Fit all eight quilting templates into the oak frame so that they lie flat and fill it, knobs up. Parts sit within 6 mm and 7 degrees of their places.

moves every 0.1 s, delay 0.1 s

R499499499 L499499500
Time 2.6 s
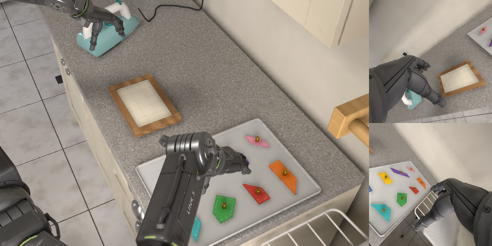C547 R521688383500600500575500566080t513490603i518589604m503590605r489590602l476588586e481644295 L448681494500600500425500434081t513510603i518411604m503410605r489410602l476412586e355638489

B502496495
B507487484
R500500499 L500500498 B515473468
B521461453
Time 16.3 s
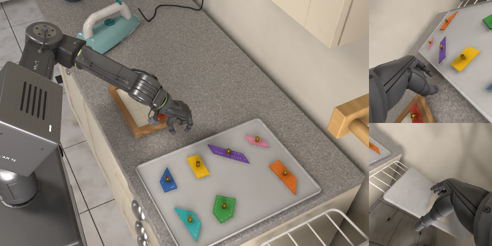C547 R557688314500600500593500537080t513490603i518589604m503590605r489590602l476588586e490644244 L501738457498600501403498476016t512480605i513441606m505463562r492466555l482467550e415674481

L529499442499506499500
L529500441499507499500
L529500442499507499500
L528500442499507499500e559499483
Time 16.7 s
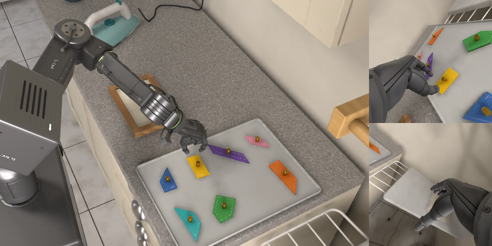C547 R557688314500600500593500537080t513490603i518589604m503590605r489590602l476588586e490644244 L511738438499600501401499483016t512480605i513441606m505463562r492466555l482467550e434672478

L529500442499507499500e559498479
L528505442499507499500
L528511442499507499500
L525515449499506499500
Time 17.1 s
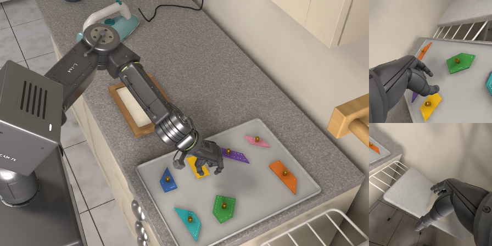C547 R557688314500600500593500537080t513490603i518589604m503590605r489590602l476588586e490644244 L521739419499600501400499491016t512480605i513441606m505463562r492466555l482467550e453673471

L520515460
L513511474500503499500
Le513504490
hold
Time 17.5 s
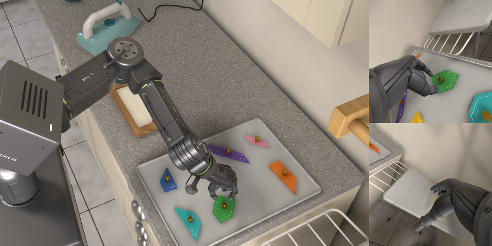C547 R557688314500600500593500537080t513490603i518589604m503590605r489590602l476588586e490644244 L528744406499600500400499496016t512480605i513441606m505463562r492466555l482467550e464676464

L499500500
hold
hold
hold
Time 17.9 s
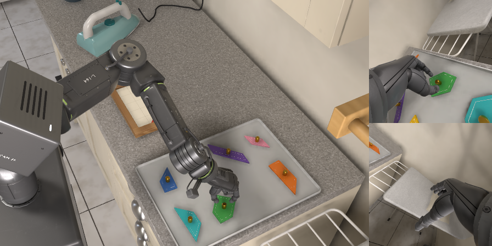C547 R557688314500600500593500537080t513490603i518589604m503590605r489590602l476588586e490644244 L529744405500600500400500497016t512480605i513441606m505463562r492466555l482467550e464676464

hold
hold
L498499502
hold
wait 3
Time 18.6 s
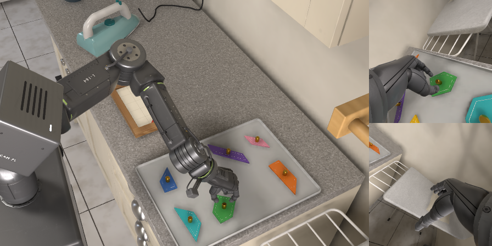C547 R557688314500600500593500537080t513490603i518589604m503590605r489590602l476588586e490644244 L528744406500600500400500497016t512480605i513441606m505463562r492466555l482467550e464676464

L500508500t500495500i500507500
L500515500
L500518500t500495500i500508499
L499514500499500499500t500495500i501508500
L499508501t500496500i501506500
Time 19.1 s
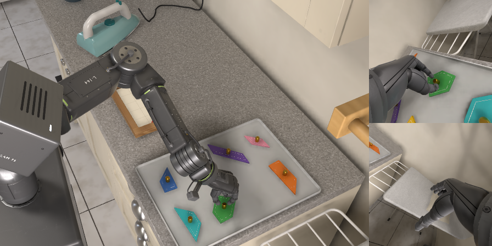C547 R557688314500600500593500537080t513490603i518589604m503590605r489590602l476588586e490644244 L529749405500600500400500497007t513475605i513449606m505463563r492466555l482467550e464679464

Lt500495500i501506500
L499500501500500500500t500498499i500505498
Lt500494498i501509497m500500498r500500498l500500498
L499500500m500500497
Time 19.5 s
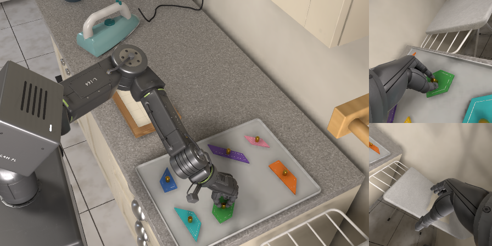C547 R557688314500600500593500537080t513490603i518589604m503590605r489590602l476588586e490644244 L529750406500600500400500497004t512474605i513452606m505463563r492466555l482467550e464680464

L499499500t501491498r500500497
L499495500t501492498m500500497l500500498
L498489501r500500498
L493476508e492482508
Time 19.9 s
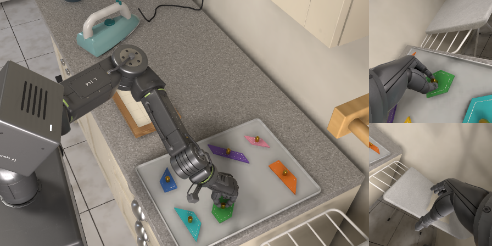C547 R557688314500600500593500537080t513490603i518589604m503590605r489590602l476588586e490644244 L529749405500600500400500497003t512474605i513453606m505463559r492466552l482467547e464679464

L486466517m500500497r500499498l500499498
L476462532500501500500
L467466544
L461477553500501500500e435486533
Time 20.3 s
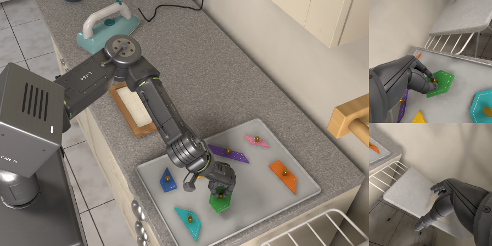C547 R557688314500600500593500537080t513490603i518589604m503590605r489590602l476588586e490645244 L525739412501600500400501497003t512473605i513453606m505463556r492466550l482466545e454672471

L458488557500501500500e431493528
L457496557
L457499557500502501500
L458500556
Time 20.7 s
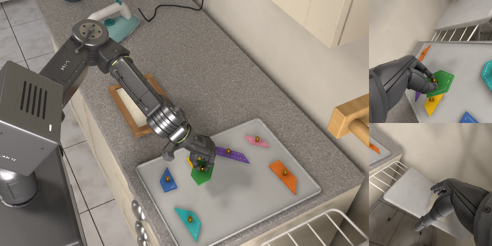C547 R557688314500600500593500537080t513490603i518589604m503590605r489590602l476588586e490644244 L511735430501600500400501498003t512473605i513453606m505463556r492466550l482466545e430671479

L458500556
L458500556500501500500
L458500556500501500500
L458500556500502500500
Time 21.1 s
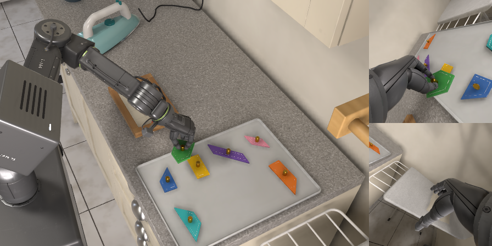C547 R557688314500600500593500537080t513490603i518589604m503590605r489590602l476588586e490644244 L498735448501600499400501500003t512473605i513453606m505463556r492466550l482466545e405674480

L458500556
L459500556e447515482
L459501556501501501500e455515482
L459505555501502501500e461515482
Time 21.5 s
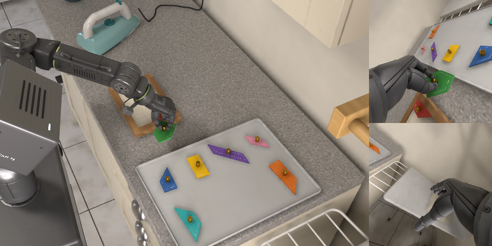C547 R557688314500600500593500537080t513490603i518589604m503590605r489590602l476588586e490644244 L484735467501600499400501501003t512473605i513453606m505463556r492466550l482466545e386679474

L460509552
L467511543
L475510532
L485506519
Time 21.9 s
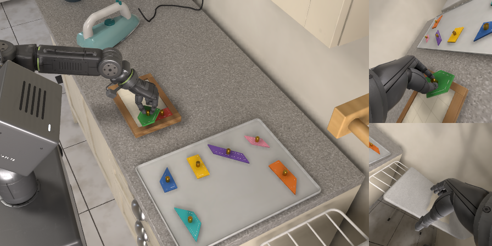C547 R557688314500600500593500537080t513490603i518589604m503590605r489590602l476588586e490644244 L472738483501600499400501503003t512473605i513453606m505463556r492466550l482466545e377682470

hold
hold
hold
hold
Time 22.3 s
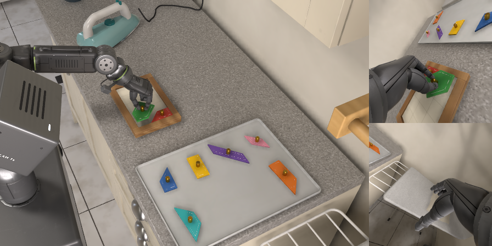C547 R557688314500600500593500537080t513490603i518589604m503590605r489590602l476588586e490644244 L470739487500600500400500503003t512473605i513453606m505463556r492466550l482466545e376682469

hold
hold
L500499498
hold
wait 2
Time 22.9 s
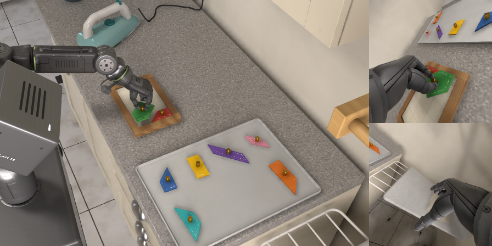C547 R557688314500600500593500537080t513490603i518589604m503590605r489590602l476588586e490644244 L470739487500600500400500503003t512473605i513453606m505463556r492466550l482466545e376682469

hold
L500505501500501499500
L501511503500501498500
L501514503
L501513502
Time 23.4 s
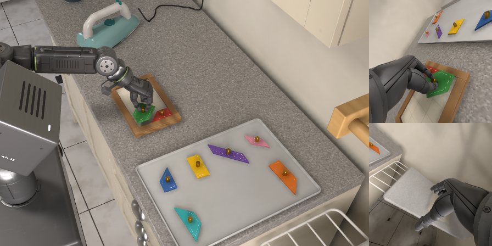C547 R557688314500600500593500537080t513490603i518589604m503590605r489590602l476588586e490644244 L470742487501600500400501504003t512473605i513453606m505463556r492466550l482466545e377682470

L500510500
L499509500
L499506499
L499504498
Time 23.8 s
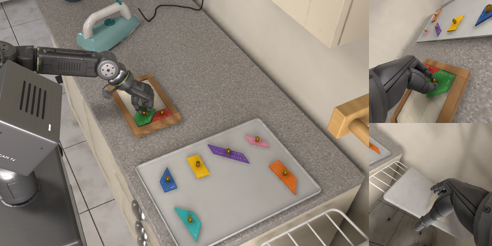C547 R557688314500600500593500537080t513490603i518589604m503590605r489590602l476588586e490644244 L470746488502600500400502504003t512473605i513453606m505463556r492466550l482466545e378681470

L500502497
L500501496
L500501497
hold
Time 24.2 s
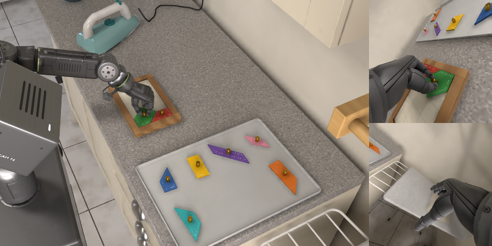C547 R557688314500600500593500537080t513490603i518589604m503590605r489590602l476588586e490644244 L471746487502600500400502504003t512473605i513453606m505463556r492466550l482466545e378681470

hold
hold
L500500499501500500500t502494499i501506499
L500499499502500500500t500498500i500502500
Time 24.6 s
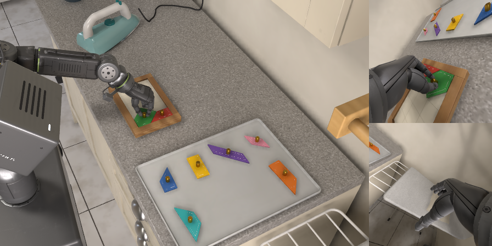C547 R557688314500600500593500537080t513490603i518589604m503590605r489590602l476588586e490644244 L471747487502600500400502504003t512474605i513453606m505463556r492466550l482466545e378681470

Lt500501500i500499500
Lt500501500
L499500499t500502499i500498499
Li500497499
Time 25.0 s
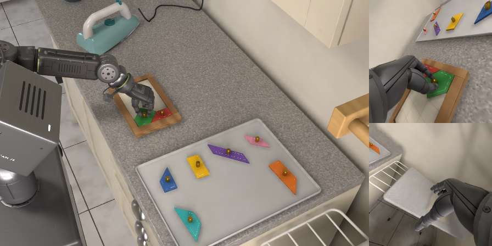C547 R557688314500600500593500537080t513490603i518589604m503590605r489590602l476588586e490644244 L471747487502600501400502504006t512476605i513452606m505463556r492466550l482466545e378681470

Lt500505500i499493500m500500501r500500501l500500501
L499497499t500507500i499489500m500499503r500500502
L499487499499500500500t500504500i499492500r500500503l500500502
L500476498498500500500m500499503l500500502
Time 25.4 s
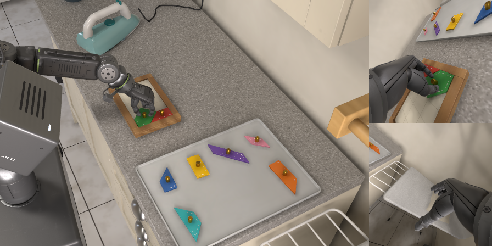C547 R557688314500600500593500537080t513490603i518589604m503590605r489590602l476588586e490644244 L471746487502600501400502504017t512481604i513442606m505462558r492466552l482466546e378681470

L503475491t501499500m500500502l500500502
L506482481499501500500r500500502e499503499
L513490464m500500501l500500501
L518494450500502500500m500500501r500501502l501501502
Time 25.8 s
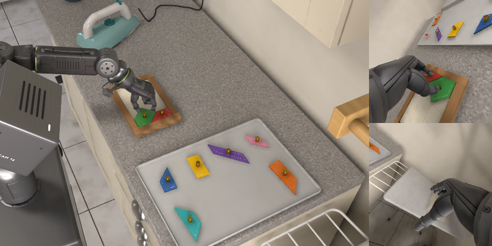C547 R557688314500600500593500537080t513490603i518589604m503590605r489590602l476588586e490644244 L473739482502600500400502505016t513481604i512441606m505462560r492466554l482466548e377682470

L522497440500502500500m500500501
L523498436500502500500m500500501l500500501
L523499435499502500500
L523499435499502500500
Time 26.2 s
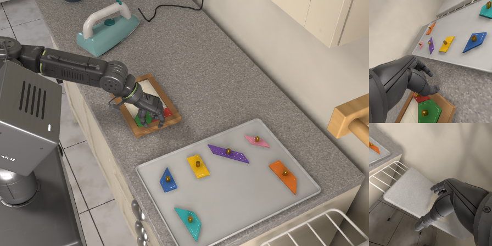C547 R557688314500600500593500537080t513490603i518589604m503590605r489590602l476588586e490644245 L480739462501600500400501507016t513481604i512441606m506462561r492467555l482467550e384679474

L523499435499502500500m500501501
L523499435499503500500
L523499435e564488515
L523500435499502499500m500500501e572487509
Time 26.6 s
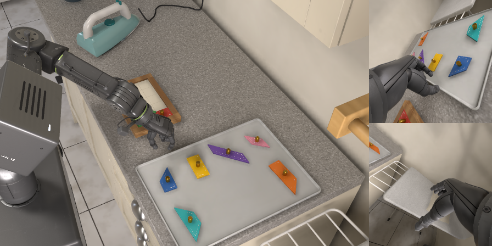C547 R557688314500600500593500537080t513490603i518589604m503590605r489590602l476588586e490644244 L488739441500600500400500509016t513481604i512441606m506463562r492467555l482467550e402676479

L523499435500502499500
L523499435500502499500
L523499436500502500500
L522502435499502500500e585500481
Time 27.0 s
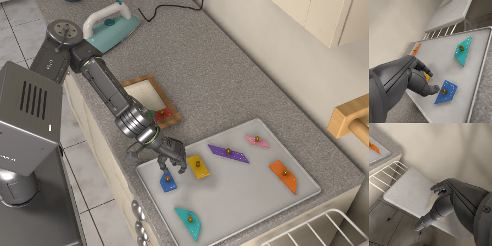C547 R557688314500600500593500537080t513490603i518589604m503590605r489590602l476588586e490644244 L496739420501600501401500511016t513481604i512441606m506463562r492467555l482467550e428673480

L522508436499502500500e583506474
L521514439e578510468
L517515449499502500500e560514470
L512513462e542515475
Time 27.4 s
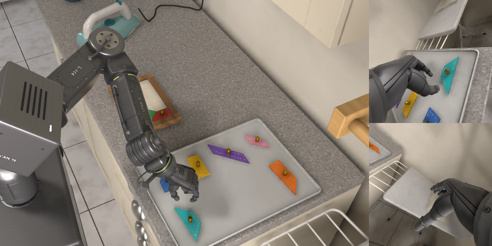C547 R557688314500600500593500537080t513490603i518589604m503590605r489590602l476588586e490644244 L504742399500600500401500513016t513481604i512441606m506463562r492467555l482467550e454675470

L507508478e523510485
hold
L499501498500500499500
hold
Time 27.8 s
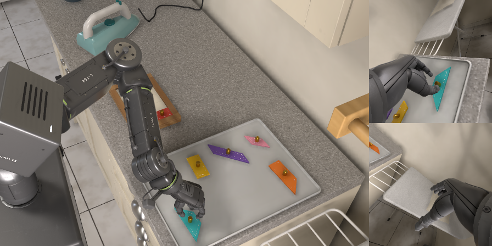C547 R557688314500600500593500537080t513490603i518589604m503590605r489590602l476588586e490644244 L506744394500600500401500514016t513481604i512441606m506463562r492467555l482467550e460678467

hold
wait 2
L499500501
L499500502
hold
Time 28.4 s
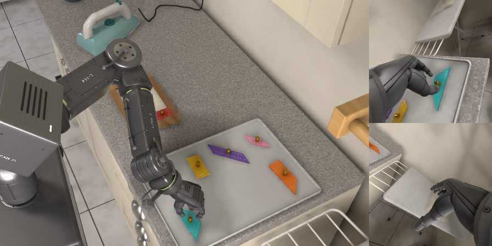C547 R557688314500600500593500537080t513490603i518589604m503590605r489590602l476588586e490644244 L506744394500600500401500514016t513481604i512441606m506463562r492467555l482467550e460678467

hold
hold
L499508502t500497500i501504500
L499515503t500495500i501506500
L499518503i500506500
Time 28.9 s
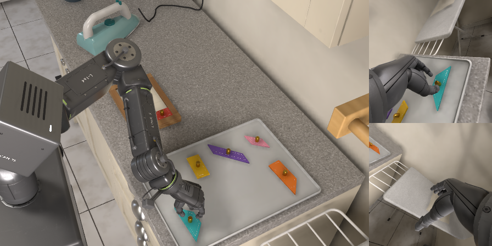C547 R557688314500600500593500537080t513490603i518589604m503590605r489590602l476588586e490644244 L506746394500600500401500514014t513479604i513443606m506463562r492467555l482467550e460679467

L499513502t500496500i500506500
L498507501t499496500i500506500
Lt500496500i501506500
Lt500496500i501507500
